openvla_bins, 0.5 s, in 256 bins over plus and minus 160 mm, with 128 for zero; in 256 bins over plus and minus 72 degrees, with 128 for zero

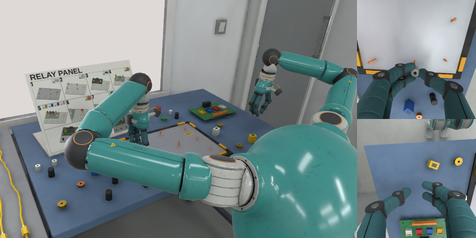R 345 -33 1225, -9 89 45, -81 20 -55, 21, tips 0 -19 145, 12 18 147, -12 19 147. L -140 98 1000, -9 88 47, 58 42 -70, 4, tips 0 12 144, 12 -10 146, -12 -8 146. Base. Camera 623, 8 -89 -46

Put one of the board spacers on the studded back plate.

128 128 128 128 128 128 43 128 128 128 128 128 128 128 128 128 127 131 134 128 128 128 0 128 128 128 128 128 128 128 128 128 128 128 128
